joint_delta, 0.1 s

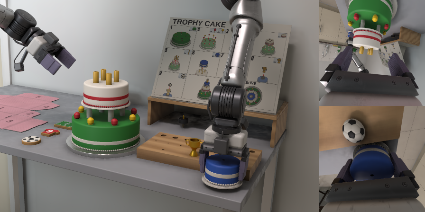R joints -33 17 -91 40 -58 -40 2, -330 -213 39, 0 0 -100, -64 -77 0, 86. L joints -4 49 -64 110 77 -46 -92, 95 138 231, -38 -67 -64, 87 -49 0, 94. Torso joints 702. Base. Camera -1219 235 465, 92 -29 -26, -29 -96 4

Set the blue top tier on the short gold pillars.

R492527507557519481463496 L500499500500499500501500 B500500500
